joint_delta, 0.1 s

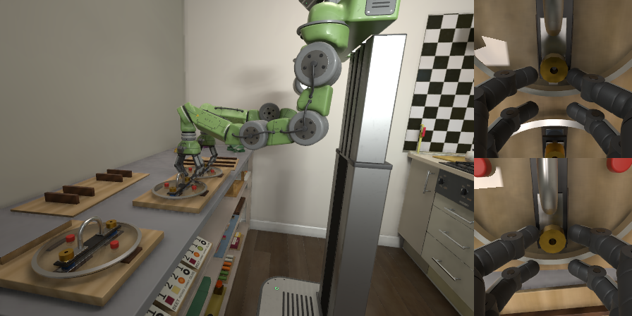R joints -3 -4 93 6 38 -116 41, 548 -172 64, 1 0 -100, 100 1 1, 25, tips 19 -19 146, 18 21 147, -18 22 146, -18 -22 147. L joints -17 4 63 41 52 -137 -111, 540 52 63, 0 0 -100, 100 -1 0, 24, tips 18 19 146, 18 -21 146, -18 -22 147, -18 22 146. Torso joints 695. Base. Camera 162 905 344, 20 -96 -22, -98 -21 3

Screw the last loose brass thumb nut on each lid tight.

R500501497501500500490503t499497501i500500500m500500500r500500499 L500504498496498503508504t500504501i500500500m500500500r500500500 B500500500
